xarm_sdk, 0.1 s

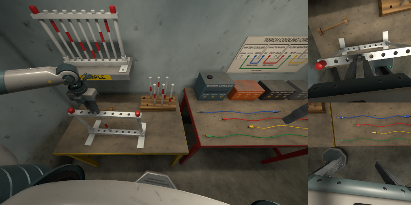R 411 -537 481, 0 0 -100, 0 -100 0, 128. L 435 416 319, -1 -1 -100, 10 -100 1, 20. Base. Camera 130 12 826, 64 10 -76, 15 -99 0
right.set_servo_cartesian([410.7, -536.5, 481.2, -180.0, 0.1, 0.0])
right.set_gripper_position(850)
left.set_servo_cartesian([435.3, 416.0, 319.2, 179.7, 0.6, 5.6])
left.set_gripper_position(136)
base.move(0.0, 0.0, 0.0)

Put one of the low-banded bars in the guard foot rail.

right.set_servo_cartesian([410.5, -536.7, 481.2, -180.0, 0.1, 0.0])
left.set_servo_cartesian([435.5, 415.6, 312.1, 179.5, 0.6, 5.6])
left.set_gripper_position(0)
base.move(-0.1, 0.1, 0.0)
